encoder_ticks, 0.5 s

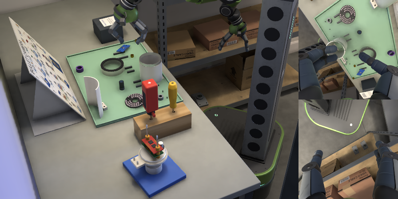R joints 20 -11 38 -22 -58 -30, 113 -246 656, 6 16 -99, 91 40 12, 126, tips 0 -75 146, 12 74 147, -12 74 147. L joints 45 -9 119 13 -78 148, 339 475 1059, -12 8 -99, 97 24 -10, 48, tips 0 33 131, 12 -32 132, -12 -32 132. Torso joints 839. Base. Camera -328 1679 1902, 35 -69 -63, -91 -41 -4
2275,1927,2479,1800,1388,1708,126,0,-75,146,12,74,147,-12,74,147,2558,1945,3401,2195,1163,3726,48,0,33,131,12,-32,132,-12,-32,132,839,0,0,2048

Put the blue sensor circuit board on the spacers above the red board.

2278,1928,2477,1798,1388,1706,126,0,-75,146,12,74,147,-12,74,147,2557,1943,3404,2195,1162,3727,48,0,33,131,12,-32,132,-12,-32,131,839,24,-30,1932
